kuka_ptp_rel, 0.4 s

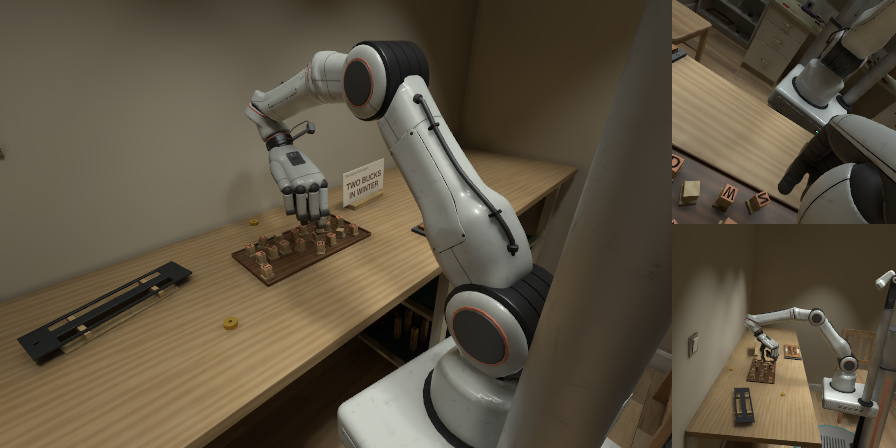R joints -3 36 72 -56 143 125, 567 6 884, -1 -1 -100, -100 -5 1, 25, tips 21 34 177, 21 99 178, 9 62 105, -14 57 94, -30 56 84. Torso joints 376. Base. Camera -101 355 1264, 75 -48 -46, -54 -84 -2

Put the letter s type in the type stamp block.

PTP_REL {A1 -4.86, A2 6.05, A3 -7.75, A4 2.06, A5 2.44, A6 4.13}
GRIP(25.3)
